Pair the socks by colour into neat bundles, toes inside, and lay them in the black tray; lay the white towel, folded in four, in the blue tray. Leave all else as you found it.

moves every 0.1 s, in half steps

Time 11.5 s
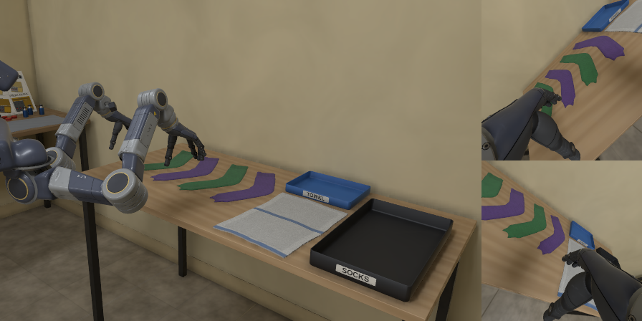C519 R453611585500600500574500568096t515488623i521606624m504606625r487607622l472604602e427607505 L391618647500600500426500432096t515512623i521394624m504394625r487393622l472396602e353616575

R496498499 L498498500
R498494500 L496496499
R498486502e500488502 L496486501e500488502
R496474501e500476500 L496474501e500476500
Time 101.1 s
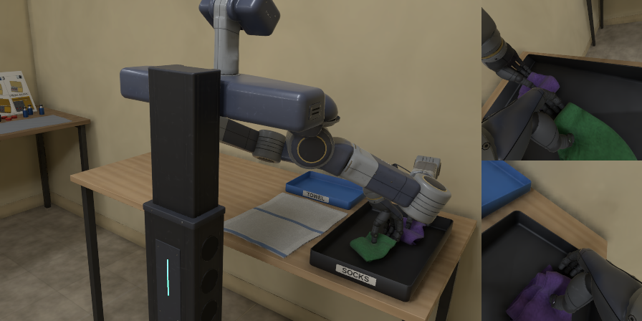C519 R643657571480597489561521577052t515513624i521581626m504580625r488581621l472583610e607597484 L612658543483597486407479470052t515486625i521420625m504420625r487419621l472417609e522594571

R500488502502500498500 L500488500500500498500
R501474504 L502474502501500496500
R503458507505500497500 L506458503501500494500
R504446509507500495500t500500499e509478496 L507444503503500493500t500500499
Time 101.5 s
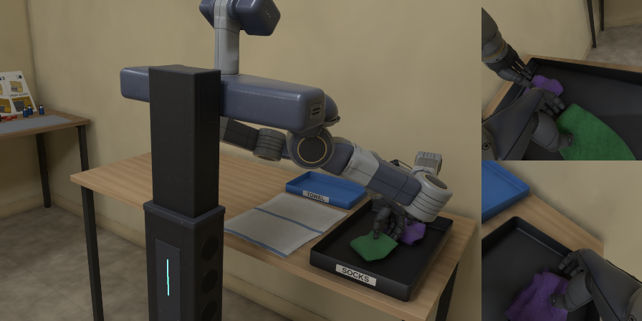C519 R644652572481598491561519577051t515514625i521581626m504580625r488581621l472583610e608596484 L613653543485598486406481470051t515485625i521420625m504420625r487419621l472417609e522593573

R504436509507502493500t500499499e509474494 L509436506504498491500t500501500
R498436510507502493500t500505499i500495500m500495500r500495500l500496500e507476493 L500438512504498491500t500495500i500505500m500505500r500505500l500506500
R482448507505500493500 L482446519503496493500t500495500
R463462503505498495500i500495500m500495500r500495500 L459462531503492494500i500505500r500505500
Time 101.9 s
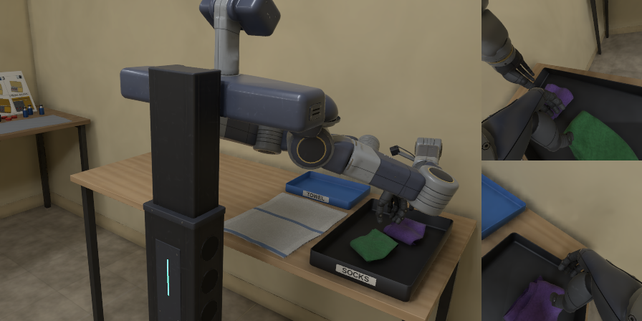C519 R644640574486599496562511578045t515517624i521577626m504576625r488577622l472580610e609591481 L613640546492599489406488468044t515482624i521423625m504423625r487423622l472422609e521590579

R444476497503498494500t500503500m500499500l500497500 L435478542503490496500t500498500i500501500m500501500
R430490493501498496500t500500501i500498500m500499500l500500499 L415492549503488496500t499500500i500501500m500501500e448522580
R420496493501498496500t500503500i500497500m500499500l500498500 L406496553504488499500t500497500i500502500e440522578
R418498492503498496500t501500500i500499500l500499500 L402500554504488501500t499500500i500501500e436524569
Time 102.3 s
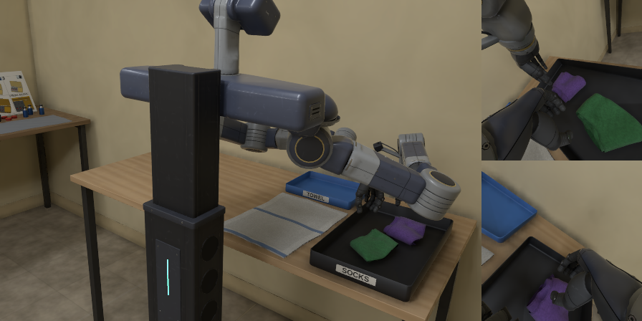C519 R630637574490599498561508579040t515519625i521574626m504574625r488575622l472578609e608592476 L597637557496599491409492460040t515481624i521426625m504425625r487425622l472423609e510594596

R418500490501496496500t500500499 L402500554504486501500t500501500e433524562
R418498490501496496500t500499500 L402500554504486499500t500501500
R418500490 L401502556504486501500
R418500490500498498500e495508495 L401500556504486501500e422522544
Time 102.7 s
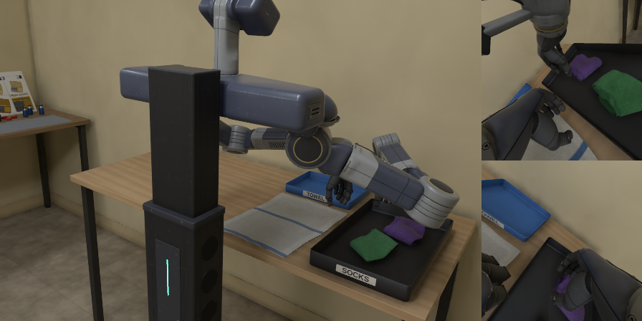C519 R613637572493600499560505580039t515519624i521574626m504574625r488575622l472577609e606595473 L576637569498600493414495450040t515481624i521426625m504425625r487425622l472423609e494600608

R418498490501496496500e498506500 L404500555504488501500e419516541
R418498490501496496500e497510506 L404500555504488501500e414516536
R418500490501498496500e498514512 L401502556504486501500e407518529
R418500490501498496500e499514518 L401500556504486499500e402516522
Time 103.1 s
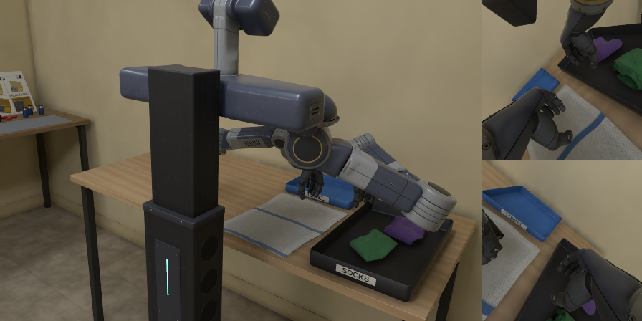C519 R596637570496600500558502581039t515519624i521574626m504574625r488575622l472577609e605597473 L556637581499600496419497441040t515481624i521426625m504425625r487425622l472423609e475604616

R418498492501496496500e499514524 L404500555504486501500e399512519
R418498492501496496500e500514533 L403500557504486501500e394508510
R418500490501498496500e501516539 L403500557504486501500e385506502
R420504491501498496500e499518545 L406502553504488499500e385502492
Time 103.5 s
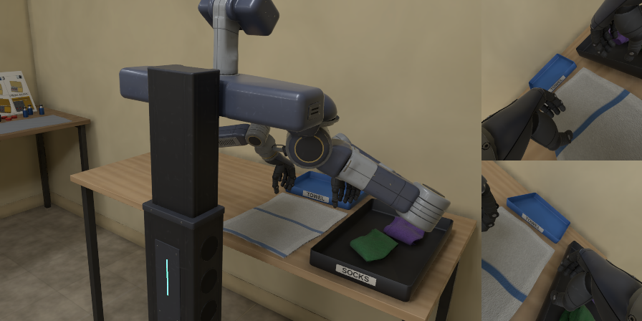C519 R578637568499600501557500582039t515519624i521574626m504574625r488575622l472577609e605600479 L535637593501600499426500433040t515481624i521426625m504425625r487425622l472423609e451607618

R430510493 L416510547504488499500e391498485
R442520493500498498500 L432522538504490501500
R460536494 L454536528502494500500
R476548495 L473548515
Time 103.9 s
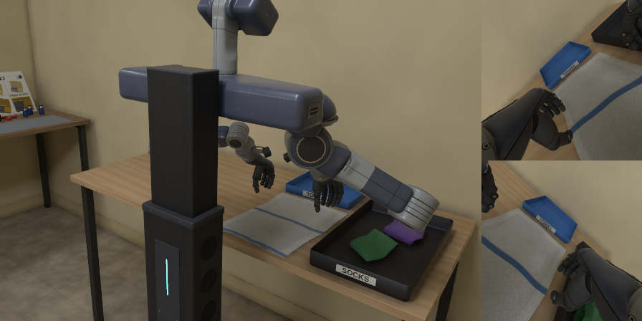C519 R566642567501600502556498583039t515519624i521574626m504574625r488575622l472577609e604605486 L520642602502600501430502428040t515481624i521426625m504425625r487425622l472423609e430607613

R491554496500498500500 L489554506500498500500
R498550498e494506487 L496550501
R500538498 L498536498
R500522498 L500522498
